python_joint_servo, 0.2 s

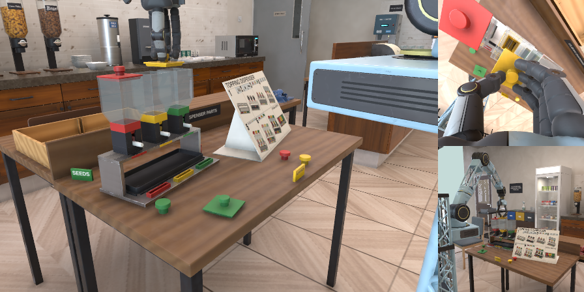R joints -15 26 13 104 -9 50 71, 646 268 372, 3 -2 -100, 79 -62 3, 22, tips 0 -22 176, 30 15 176, 0 23 179, -30 15 176. Torso joints 615. Base. Camera -181 686 409, 76 -56 -33, -59 -81 -1
arm.servo_j([-0.266, 0.455, 0.223, 1.807, -0.162, 0.880, 1.235])
arm.gripper.move(0.022)
arm.move_thumb(0.000, -0.022, 0.176)
arm.move_index(0.030, 0.015, 0.176)
arm.move_middle(0.000, 0.023, 0.179)
arm.move_ring(-0.030, 0.015, 0.176)
torso.move(0.615)
base.move(0.000, 0.000, 0.000)

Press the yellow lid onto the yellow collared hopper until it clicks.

arm.servo_j([-0.266, 0.454, 0.223, 1.808, -0.161, 0.879, 1.235])
arm.gripper.move(0.007)
arm.move_thumb(0.000, -0.015, 0.174)
arm.move_middle(0.000, 0.011, 0.175)
